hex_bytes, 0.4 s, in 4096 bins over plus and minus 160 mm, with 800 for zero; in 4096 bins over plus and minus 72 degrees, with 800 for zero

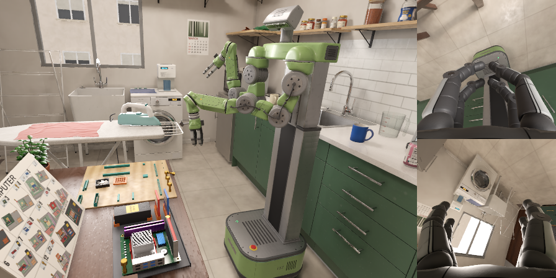R 31 145 1914, -45 62 64, -55 38 -75, 126, tips 18 -74 147, 18 74 147, -18 74 147, -18 -74 147. L -39 512 1347, 17 99 -2, 13 0 99, 5, tips 18 11 147, 18 -10 146, -18 -10 146, -18 10 146. Base. Camera 1381, 1 34 94, 100 -4 0

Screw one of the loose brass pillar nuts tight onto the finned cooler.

7E68347F38008008000008008008008008008008008008008008008008187E080B7FD7FD800F468008008008008008008008008008008008007FC7FE800
